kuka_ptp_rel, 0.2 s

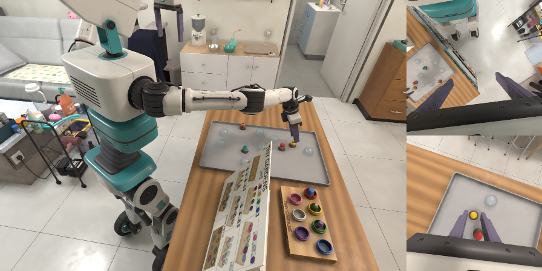R joints 87 48 -109 48 -94 60 54, 614 -557 64, 22 -26 -94, -76 -65 0, 38. L joints 144 15 -114 72 140 -101 51, 431 89 468, 0 0 -100, 0 100 0, 128. Torso joints 388. Base. Camera -345 -760 781, 60 50 -63, 64 -77 0

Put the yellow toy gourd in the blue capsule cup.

R: PTP_REL {A1 -1.61, A2 -0.66, A3 0.14, A4 -1.11, A5 0.15, A6 -1.33, A7 -0.06}
